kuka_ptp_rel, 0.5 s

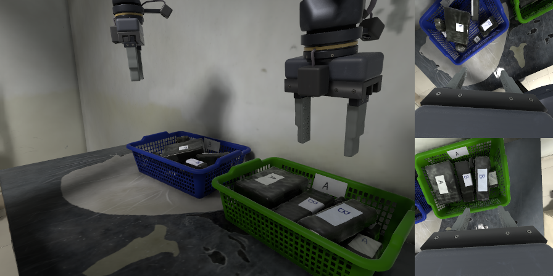R joints 8 36 4 82 -29 53 19, 575 -291 237, 18 -3 -98, -16 -99 0, 64. L joints -11 28 4 88 -22 67 -10, 501 150 319, 6 -4 -100, -55 -84 0, 78. Torso joints 520. Camera 210 -426 337, 65 71 -28, 74 -67 1

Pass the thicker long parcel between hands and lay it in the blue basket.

R: PTP_REL {A1 0.81, A2 12.36, A3 -3.55, A4 -6.38, A5 -2.18, A6 -10.32, A7 3.83}
L: PTP_REL {A1 2.63, A2 3.53, A3 4.23, A4 -3.35, A5 -0.22, A6 -0.75, A7 -16.86}
